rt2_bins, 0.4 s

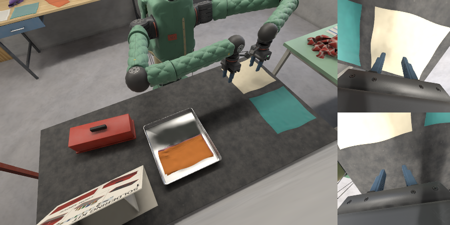R 632 109 97, 10 0 -100, 100 2 10, 45. L 626 305 97, 10 0 -100, -100 -2 -10, 45. Base. Camera 1146 -420 805, -52 14 -84, 38 92 -8

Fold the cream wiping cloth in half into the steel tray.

0 107 178 126 128 141 129 136 108 178 125 128 141 129 136 128 128 128
